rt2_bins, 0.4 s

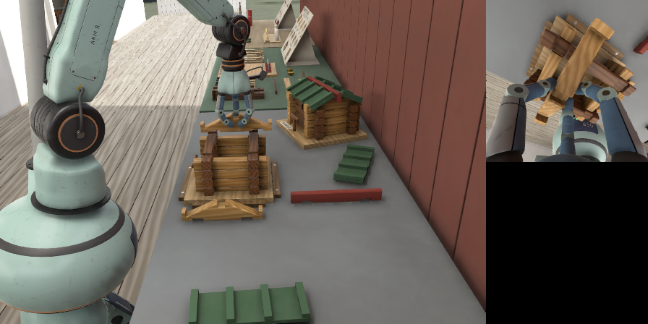R 399 129 171, 1 3 -100, -40 -91 -4, 24, tips 0 -27 147, 12 10 145, -14 10 144. Base. Camera -27 -947 604, 34 83 -43, 92 -40 -5

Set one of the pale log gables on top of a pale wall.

0 128 153 120 128 128 126 239 128 128 128 126 129 128 128 128 128 128 128 128
